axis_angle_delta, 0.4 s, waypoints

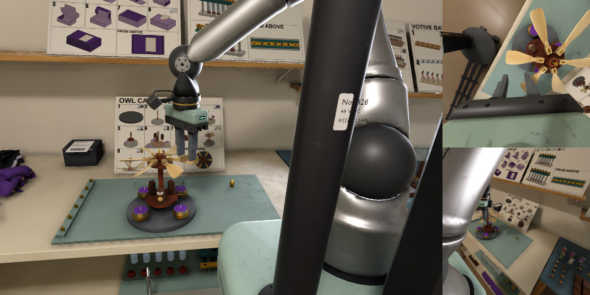R 363 261 1016, 1 0 -100, 79 61 1, 34. Camera -304 291 1295, 92 -17 -36, -16 -99 4

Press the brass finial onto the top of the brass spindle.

position: 3.2 -7.5 -3.0; rotation: 0.00 0.02 -1.00 31.6
